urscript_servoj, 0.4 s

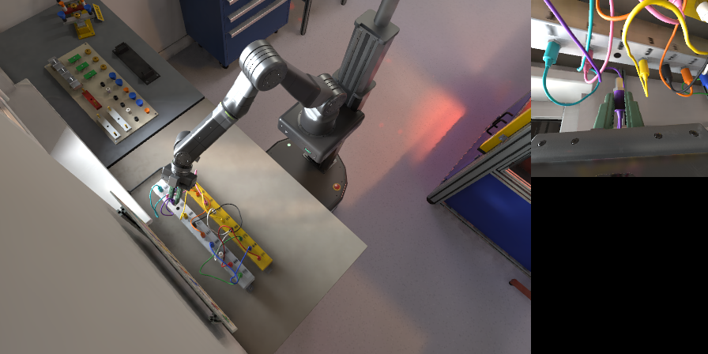R joints 13 49 73 44 30 -67, 719 -121 161, 61 21 -77, -35 94 -2, 14. Torso joints 507. Base. Camera 808 355 1302, -31 -25 -92, -71 71 5
servoj([0.2248, 0.8581, 1.2751, 0.7624, 0.5169, -1.1725])
rq_move(222)
set_torso([0.507])
set_base([0.000, 0.000, 0.0000])

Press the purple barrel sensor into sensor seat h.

servoj([0.2380, 0.9218, 1.2759, 0.8622, 0.4816, -1.2679])
rq_move(255)
set_base([0.000, 0.000, 0.0001])
